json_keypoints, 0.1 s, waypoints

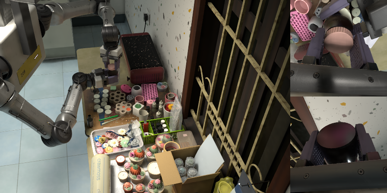R 384 244 202, 85 53 0, -53 85 0, 52. L 378 245 263, 4 -6 -100, -99 15 -5, 44. Base. Camera 792 -1059 1279, -14 73 -67, 98 21 3
{"right": {"points": [282.3, 180.5, 202.7, 403.2, 213.4, 202.5, 364.9, 274.7, 202.2]}, "left": {"points": [372.4, 252.9, 382.6, 346.2, 250.1, 261.3, 409.2, 240.5, 264.7]}, "base": [0.0, 0.0, 0.000]}

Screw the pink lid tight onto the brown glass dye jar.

{"right": {"points": [283.0, 180.9, 203.6, 400.1, 220.1, 203.6, 368.9, 269.6, 203.4]}, "left": {"points": [375.5, 248.9, 378.5, 351.2, 246.7, 257.5, 409.0, 237.9, 260.2]}, "base": [0.0, -0.2, 0.000]}
